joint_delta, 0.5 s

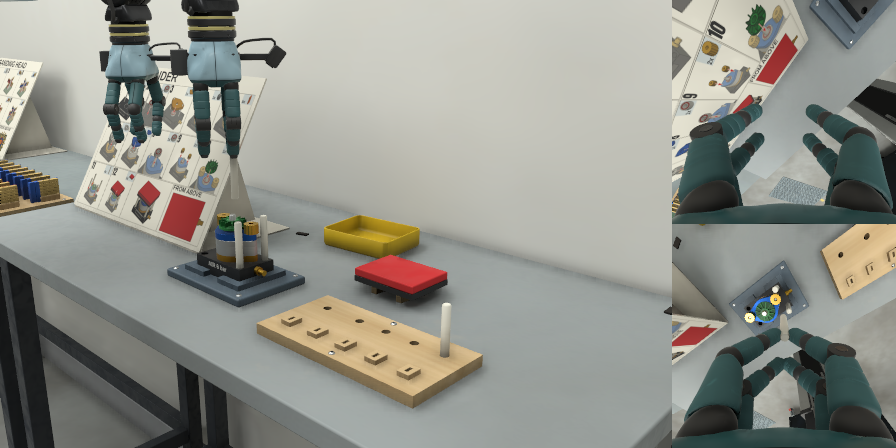R joints 78 34 -100 121 -107 81 31, 342 -71 1083, -1 0 -100, -54 -84 1, 4, tips 19 -9 131, 19 11 131, -19 5 130, -19 -6 130. L joints 80 57 -104 122 -107 74 -74, 374 191 1069, 0 0 -100, -79 -61 0, 44, tips 19 30 131, 19 -30 131, -19 -31 131, -19 30 131. Torso joints 929. Base. Camera -198 -835 1258, 67 68 -29, 71 -70 -1

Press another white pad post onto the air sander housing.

R443333460356449457525496t500509496i500484493m500488494r500512494 L499499500500499499501499t500499500i500500500m500500500r500500500 B500500500
